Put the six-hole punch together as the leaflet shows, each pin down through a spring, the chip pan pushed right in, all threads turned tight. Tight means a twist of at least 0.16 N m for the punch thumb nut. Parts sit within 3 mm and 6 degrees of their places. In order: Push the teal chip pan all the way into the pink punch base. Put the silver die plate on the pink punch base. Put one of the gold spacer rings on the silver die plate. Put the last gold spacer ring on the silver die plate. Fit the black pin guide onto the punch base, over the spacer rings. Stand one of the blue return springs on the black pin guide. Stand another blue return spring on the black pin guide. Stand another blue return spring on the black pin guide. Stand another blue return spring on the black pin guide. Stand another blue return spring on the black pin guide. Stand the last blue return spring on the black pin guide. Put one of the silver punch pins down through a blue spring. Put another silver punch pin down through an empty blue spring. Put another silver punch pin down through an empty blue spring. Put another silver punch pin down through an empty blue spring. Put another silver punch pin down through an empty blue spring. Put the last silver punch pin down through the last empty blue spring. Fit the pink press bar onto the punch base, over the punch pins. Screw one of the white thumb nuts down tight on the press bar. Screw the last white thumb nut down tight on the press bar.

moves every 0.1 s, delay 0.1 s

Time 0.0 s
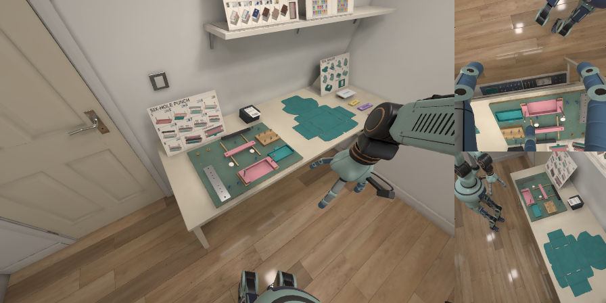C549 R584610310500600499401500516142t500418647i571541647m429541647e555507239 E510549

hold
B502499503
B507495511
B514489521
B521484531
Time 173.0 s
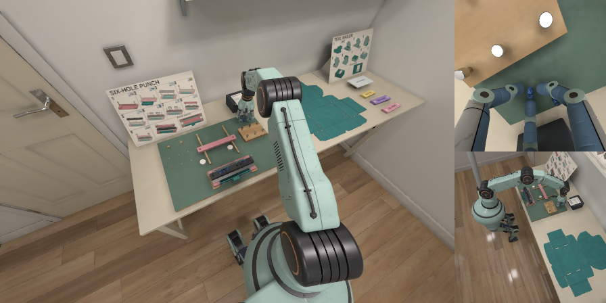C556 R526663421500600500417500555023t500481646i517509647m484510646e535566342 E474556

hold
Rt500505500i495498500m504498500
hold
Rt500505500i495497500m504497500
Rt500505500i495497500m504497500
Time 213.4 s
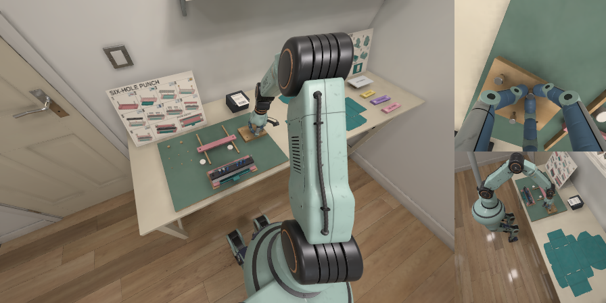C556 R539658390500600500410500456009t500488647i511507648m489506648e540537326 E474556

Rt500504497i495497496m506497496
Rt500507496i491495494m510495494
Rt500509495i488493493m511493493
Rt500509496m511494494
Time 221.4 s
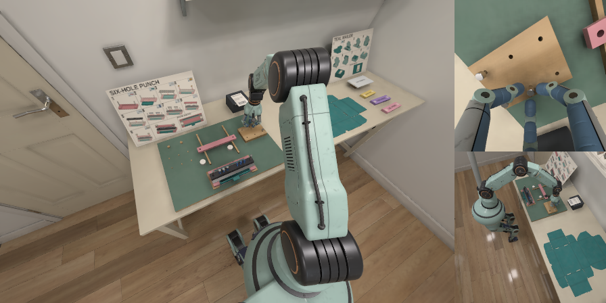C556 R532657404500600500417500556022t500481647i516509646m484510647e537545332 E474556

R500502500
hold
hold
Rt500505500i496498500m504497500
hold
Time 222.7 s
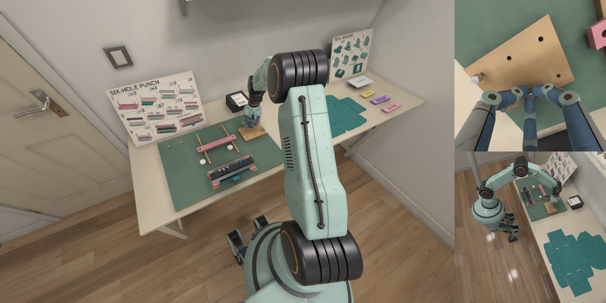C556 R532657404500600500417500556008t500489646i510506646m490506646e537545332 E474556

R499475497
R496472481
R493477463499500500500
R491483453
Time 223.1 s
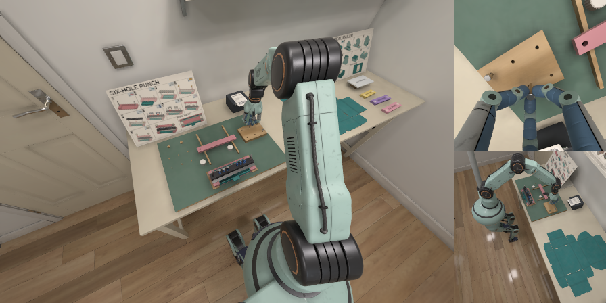C556 R531647396500600500417500556007t500489646i510506646m490506646e537535324 E474556

R490488449
R490491448
R490491448
R490491448
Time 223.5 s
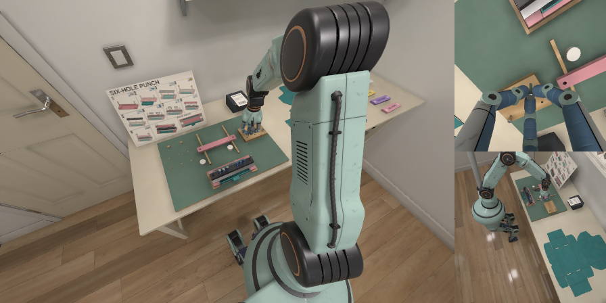C556 R527642373500600500417500556007t500489646i510506646m490506646e535521308 E474556

R489491448
R489491448
R490492449
R492496456
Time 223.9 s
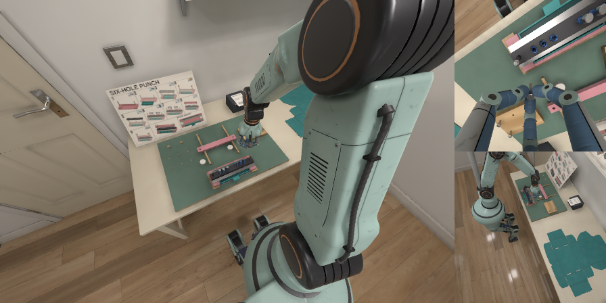C556 R522638350500600501417500556007t500489646i510506646m490506646e535512292 E474556

R493500467
R496501481
hold
hold
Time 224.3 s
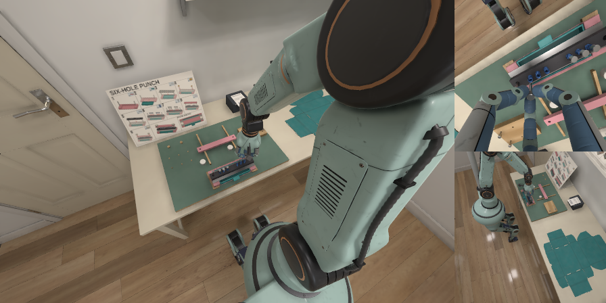C556 R520638341500600500417500556007t500489646i510506646m490506646e536510286 E474556

hold
R500508501
R500514501
R500512501
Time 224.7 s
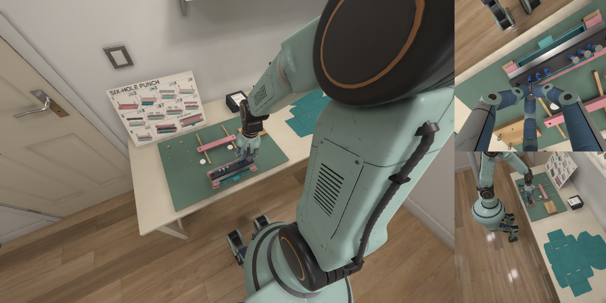C556 R520641341500600500417500556007t500489646i510506646m490506646e535511289 E474556

R500508500
hold
hold
hold
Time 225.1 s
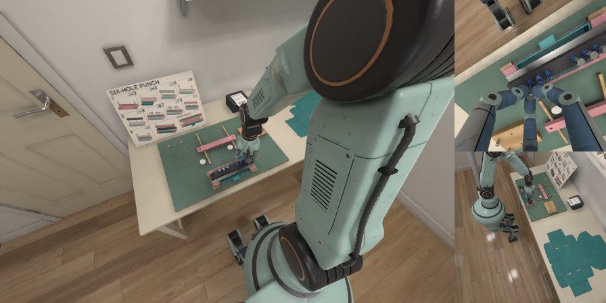C556 R520643341500600500417500556007t500489646i510506646m490506646e535511291 E474556

R500504500
R501507500
R501508500
R500507500
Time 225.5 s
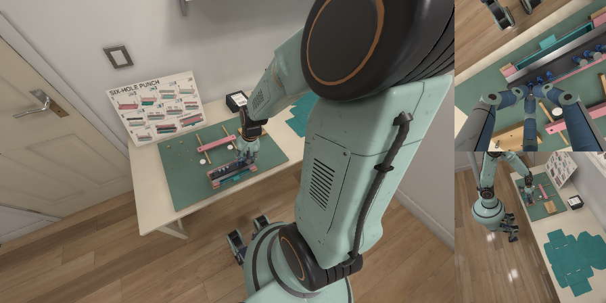C556 R521646341500600500417500556007t500489646i510506646m490506646e534512292 E474556

R500506500
R500505500501499501500
hold
R500500500500500500500
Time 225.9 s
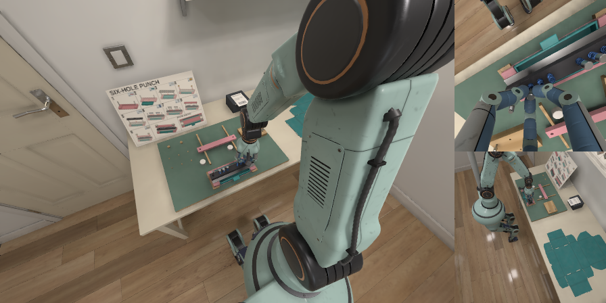C556 R521648341499600500416499555007t500489646i510506646m490506646e534513294 E474556

hold
hold
Rt500506497i493496496m509496495
Rt500502499i497498499m503499499
Rt500499500i501501500m499500500
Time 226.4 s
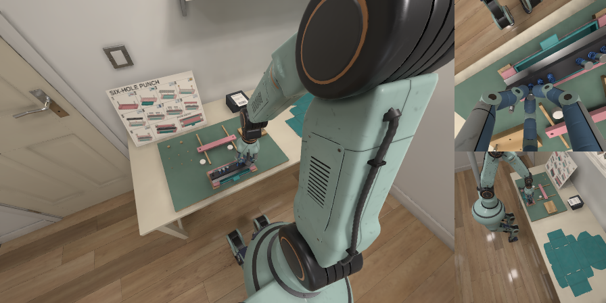C556 R521648341500600500417500555008t500489646i511506646m490506646e534513294 E474556

Rt500497500i503501500m497501500
Rt500495500i504502500m496502500
Rt500493500i505503500m495503500
Rt500495500i503502500
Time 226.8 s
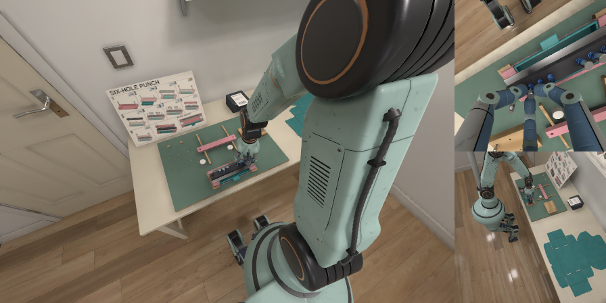C556 R521648341500600500417500555016t500485646i514508646m486507647e534513294 E474556

hold
R500498500
R500487501
R502476504
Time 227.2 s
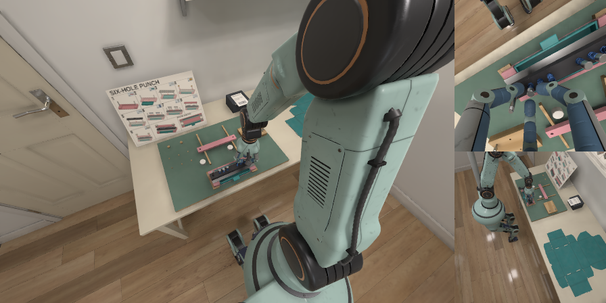C556 R521647341500600500417500555022t500481646i516509646m483509647e534512292 E474556

R510474518
R519479533
R524493543
R525506546
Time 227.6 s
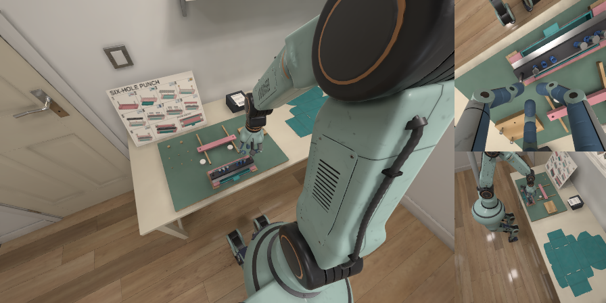C556 R526637352499600500417499555022t500481646i516509646m483509647e537513294 E474556

R524513545
R524514545
R525515546
R525515545
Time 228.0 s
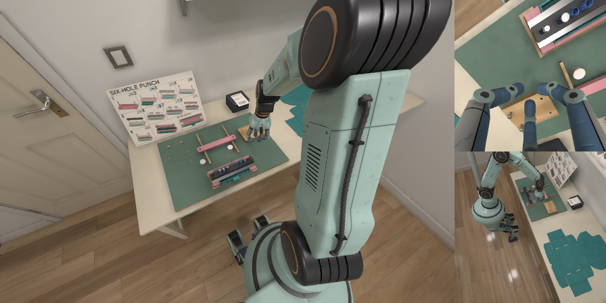C556 R537642372499600499417500555022t500481646i516509646m483509647e540522310 E474556

R525514545
R524514544
R520517536
R514517526
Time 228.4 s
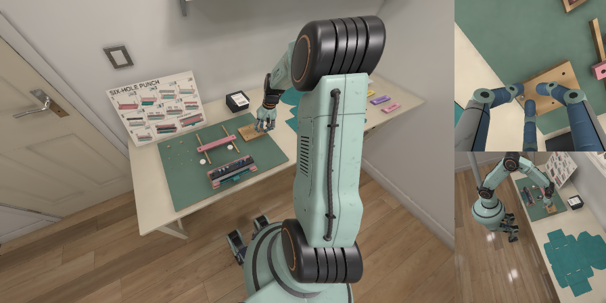C556 R548648391499600499417500555022t500481646i516509646m483509647e544534324 E474556

R507510513
R502504504
hold
hold
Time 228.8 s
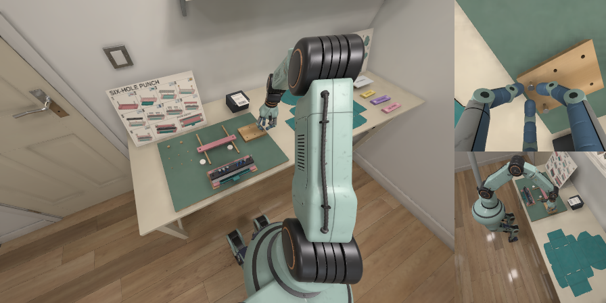C556 R550652396499600500417500555022t500481646i516509646m483509647e545537327 E474556

hold
R499506500
R499511499
R500512499
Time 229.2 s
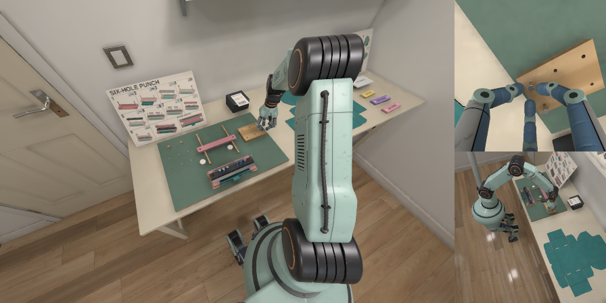C556 R550654396500600500417500555022t500481646i516509646m483509647e545538328 E474556

R500511499
R500507500
hold
R500500500501500499500
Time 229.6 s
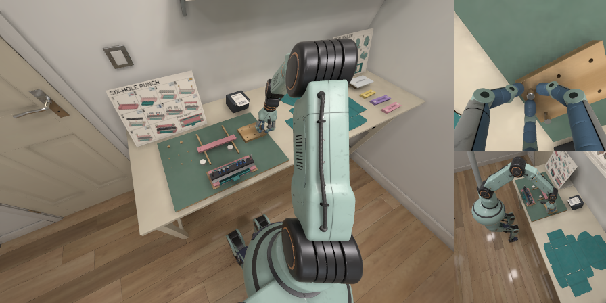C556 R550658396499600500417500555022t500481646i516509646m483509647e545540329 E474556

hold
R500499500500500500500
hold
hold
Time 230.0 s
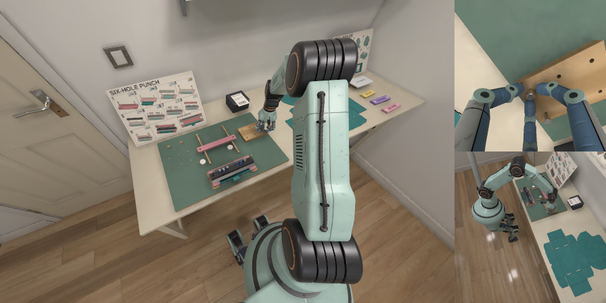C556 R550658396500600500417500555022t500481646i516509646m483509647e545539329 E474556

Rt500505500i496498500m505498500
hold
Rt500505500i496498500m505497500
Rt500505500i496498500m505497499
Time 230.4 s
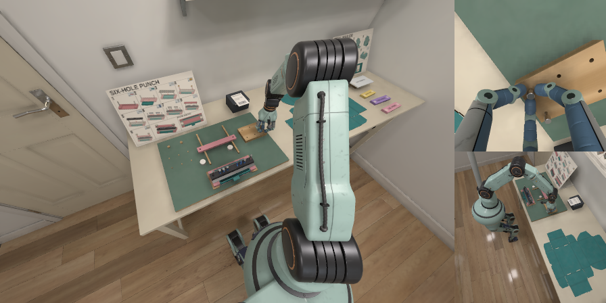C556 R550658396500600500417500555013t500486646i513508646m487507647e545539329 E474556

Rt500505500i496498500m505497500
Rt500503500i496497500m503499500
Rt500502498i496497497m504498497
Rt500505496i492495494m508495494
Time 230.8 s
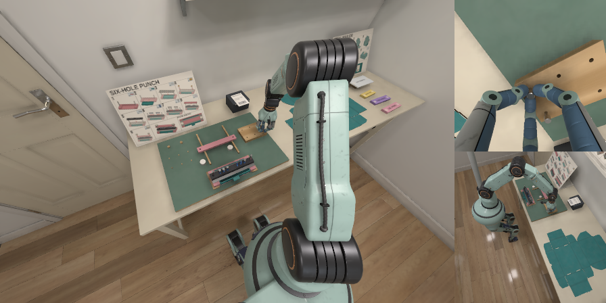C556 R550657396500600500417500555009t500488647i511506647m489506647e545539329 E474556

R500499500t500509495i489494493m512493493
R499486500t500508496m511494494
R497474496
R488475479
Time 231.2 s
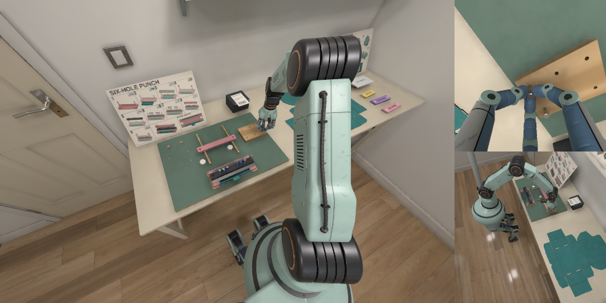C556 R550652395500600501417500555007t500489646i510506646m490505646e545536326 E474556

R478482463
R472485455
R471487453
R472488453
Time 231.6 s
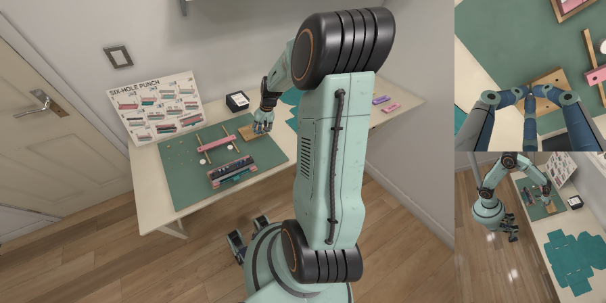C556 R539645377500600501417500555007t500489646i510506646m490505646e540523312 E474556

R472488454499501500500
R472488454
R472488453
R472488453
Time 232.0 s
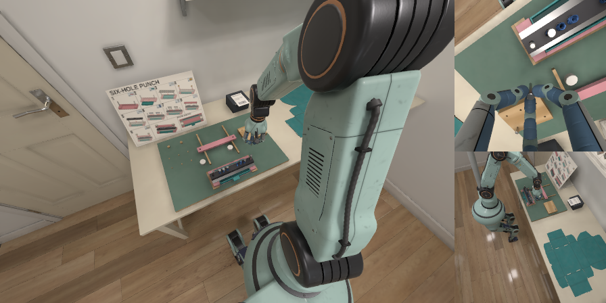C556 R527639357501600501417500556007t500489646i510506646m490505646e536514296 E474556

R472489454
R477498463
R484507474
R491507486
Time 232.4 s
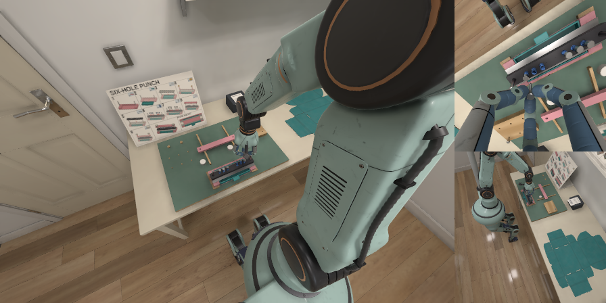C556 R517638340501600501417500556007t500489646i510506646m490505646e535509286 E474556

hold
hold
hold
R500506500499500501500
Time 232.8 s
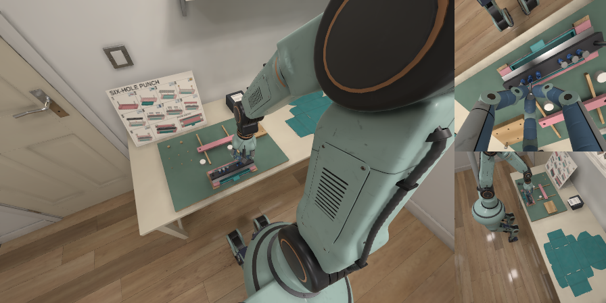C556 R516639339500600501417500556007t500489646i510506646m490505646e535509286 E474556

R501512501
R501512501499500501500
R500508500
hold
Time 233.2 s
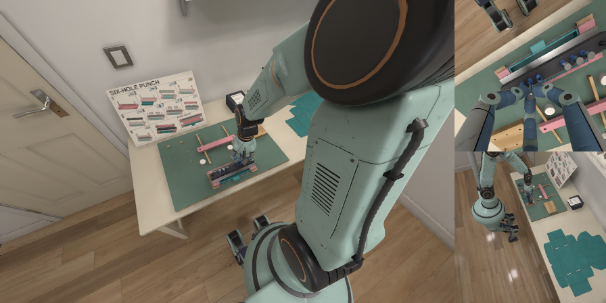C556 R516643339499600499417500556007t500489646i510506646m490505646e534511290 E474556

hold
hold
hold
hold
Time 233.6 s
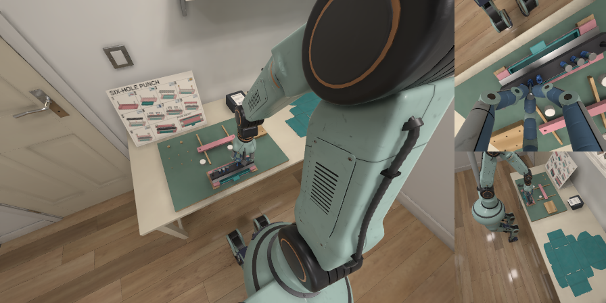C556 R516643339499600499417500556007t500489646i510506646m490505646e534511290 E474556

R500504501
R500507501501500499500
R500508501
R501507500
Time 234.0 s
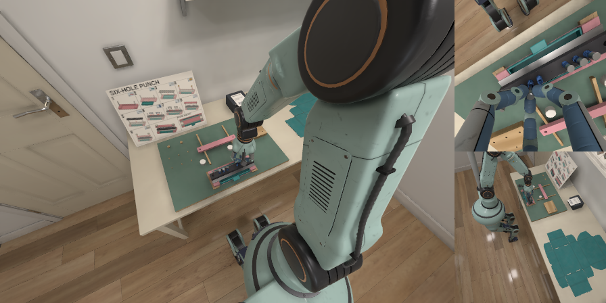C556 R516646339500600500417500556007t500489646i510506646m490505646e533512291 E474556

R501506500
R500505500
hold
hold
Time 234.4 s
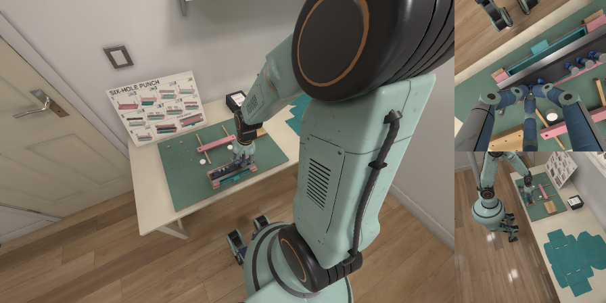C556 R516648339500600500417500556007t500489646i510506646m490505646e532513293 E474556

hold
Rt500504498i495497497m505497497
Rt500501500i499500500m501500500
Rt500498500i502501500m498501500
Rt500496500i503502500m497502500
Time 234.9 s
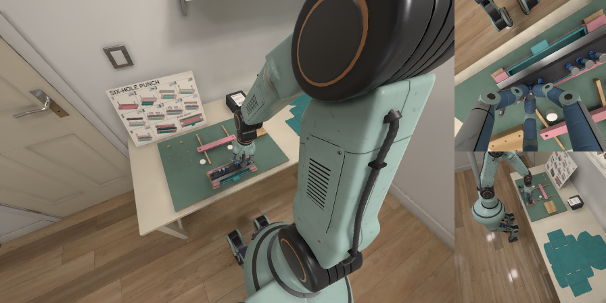C556 R516648339500600500417500556010t500488646i512507646m489506647e532513293 E474556

Rt500494500i505503500m495503500
Rt500495500i504502500m495503500
Rm497502500
hold
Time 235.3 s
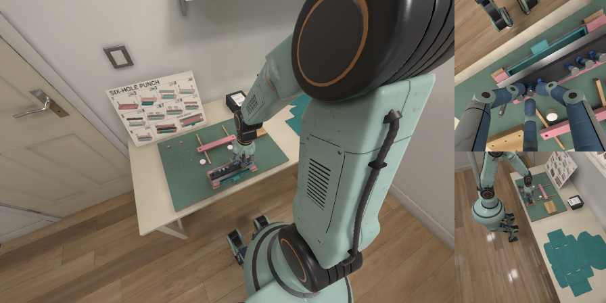C556 R516648339500600500417500556021t500482646i516509646m484509646e532513293 E474556

R500493500
R501481502
R505477513
R512482530
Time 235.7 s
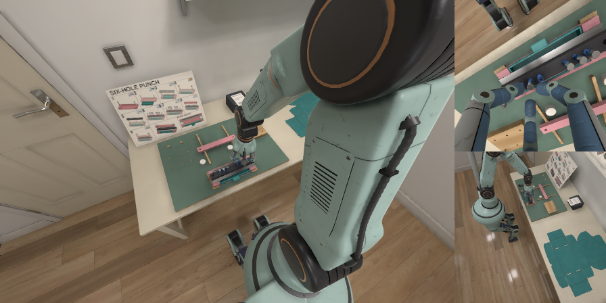C556 R517641342500600500417500556022t500481646i516509646m484509646e534511290 E474556

R517493543
R519503548
R519508549
R520509549
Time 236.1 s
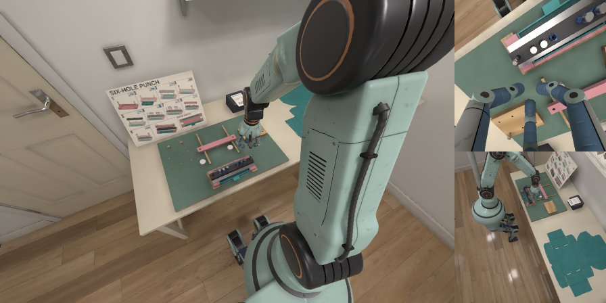C556 R525641362500600499417500556022t500481646i516509646m484509646e535517301 E474556

R520509549
R519509549
R519509548
R519509549
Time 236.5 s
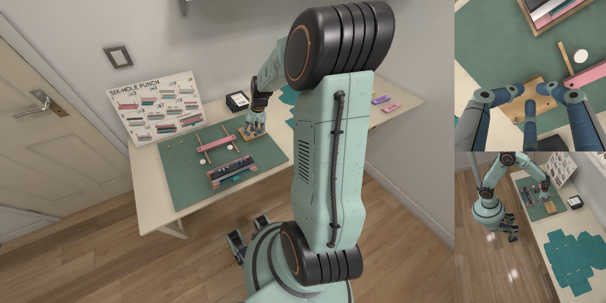C556 R534645383500600499417500556022t500481646i516509646m484509646e538527316 E474556

R519510549
R519510548
R517511543
R512513533
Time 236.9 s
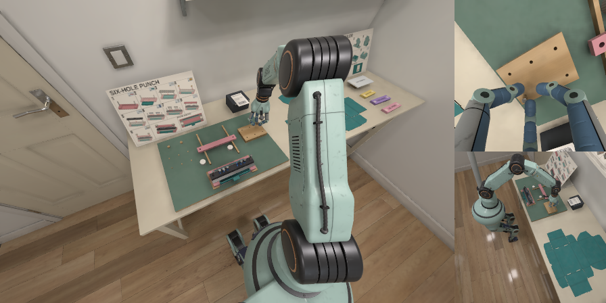C556 R542649404500600499417500556022t500481646i516509646m484509646e542541330 E474556

R508512521
R503506508
R500501501501501500500
hold
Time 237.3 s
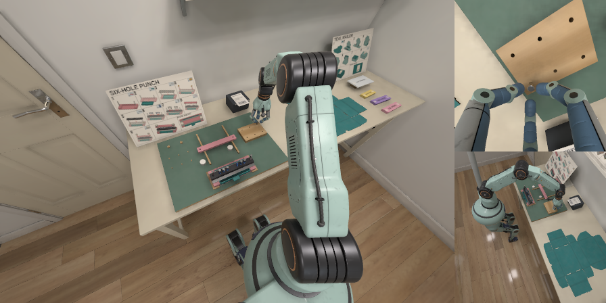C556 R544652409500600500417500556022t500481646i516509646m484509646e543547334 E474556

hold
hold
R500506500
R500512500
R500513500
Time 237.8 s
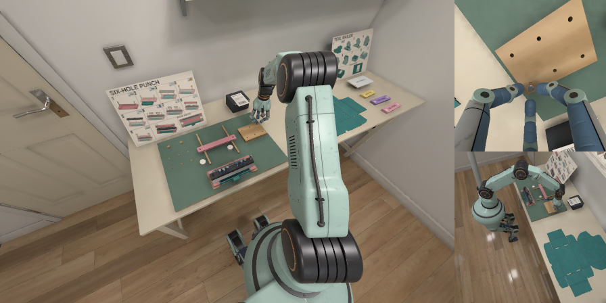C556 R544654410500600500417500557022t500481646i516509646m484509646e543548334 E474556

R500511500
hold
R500502500
R500500500
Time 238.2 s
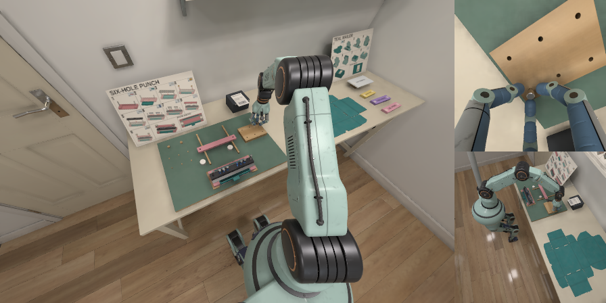C556 R544658409500600500417500556022t500481646i516509646m484509646e543549335 E474556

hold
Rt500504500i497498500m504498500
hold
Rt500504500i496498500m504497500
Rt500504500i496498500m504497500
